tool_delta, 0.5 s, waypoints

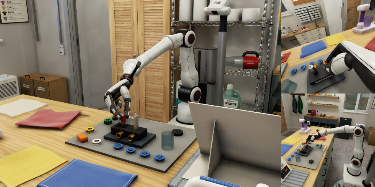R -90 461 1204, 29 70 -65, -92 0 -40, 0, tips 21 53 177, 23 81 178, 9 65 89, -14 61 80, -31 60 72. Base. Camera 578, -1 29 96, 100 2 0

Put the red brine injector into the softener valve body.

R497502511499500500500t501510497i501492497m500500500r500500501l500500500 B501499500
